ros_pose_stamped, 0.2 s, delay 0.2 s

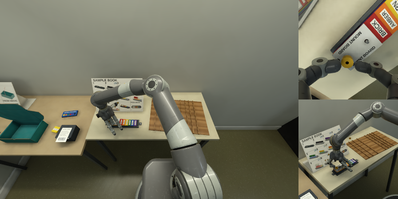R 501 475 56, 2 1 -100, -75 -66 -2, 24, tips 0 -25 158, 30 123 158, 0 22 160, -30 124 157. Base. Camera 18 157 891, 65 0 -76, 1 -100 0
pose: {position: {x: 0.5009, y: 0.4751, z: 0.0558}, orientation: {x: -0.911, y: 0.413, z: -0.006, w: 0.008}}
gripper: {position: 0.0241}
thumb: {thumb_x: 0.0000, thumb_y: -0.0250, thumb_z: 0.1579}
index: {index_x: 0.0303, index_y: 0.1235, index_z: 0.1578}
middle: {middle_x: 0.0000, middle_y: 0.0223, middle_z: 0.1597}
ring: {ring_x: -0.0303, ring_y: 0.1243, ring_z: 0.1574}
base: {forward: 0.0000, left: 0.0000, turn_left: 0.000}

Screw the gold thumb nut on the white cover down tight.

pose: {position: {x: 0.5022, y: 0.4749, z: 0.0549}, orientation: {x: -1.000, y: -0.007, z: -0.003, w: 0.009}}
thumb: {thumb_x: 0.0000, thumb_y: -0.0249, thumb_z: 0.1580}
index: {index_x: 0.0303, index_y: 0.1238, index_z: 0.1574}
middle: {middle_x: 0.0000, middle_y: 0.0225, middle_z: 0.1596}
ring: {ring_x: -0.0303, ring_y: 0.1255, ring_z: 0.1561}
base: {forward: 0.0001, left: 0.0000, turn_left: 0.000}
